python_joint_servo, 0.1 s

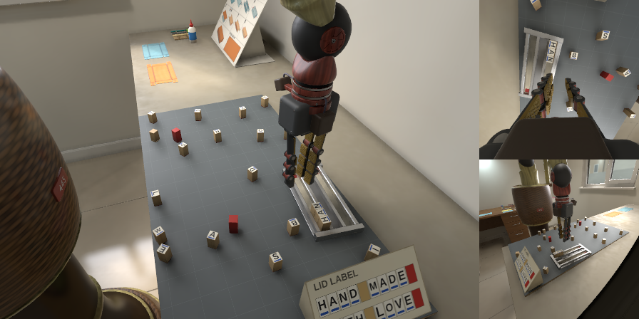R joints 0 41 33 78 -1 28 72, 637 -7 111, -1 -1 -100, -95 -31 1, 28. Torso joints 416. Camera 443 -407 522, 14 75 -65, 98 -20 -2
arm.servo_j([0.008, 0.714, 0.574, 1.367, -0.020, 0.489, 1.263])
arm.gripper.move(0.028)
torso.move(0.416)

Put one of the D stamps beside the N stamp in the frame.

arm.servo_j([-0.070, 0.635, 0.624, 1.469, -0.021, 0.422, 0.991])
